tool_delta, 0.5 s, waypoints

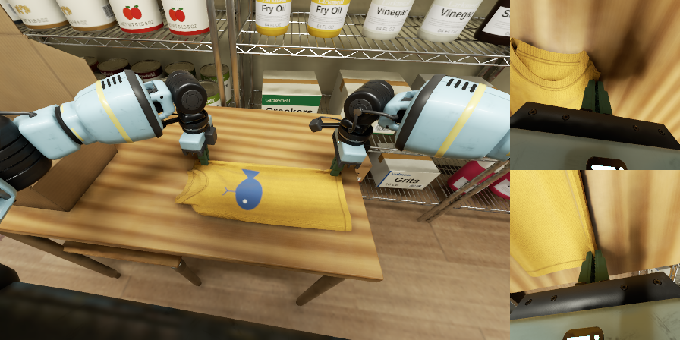R 222 419 350, 0 100 0, 13 0 99, 3. L -146 420 390, -1 100 0, 13 0 99, 3. Base. Head 8 50. Camera 1252, 0 77 64, 100 0 0

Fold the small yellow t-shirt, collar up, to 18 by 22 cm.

R500507505500500500498 L500507507500500500498 B500500500
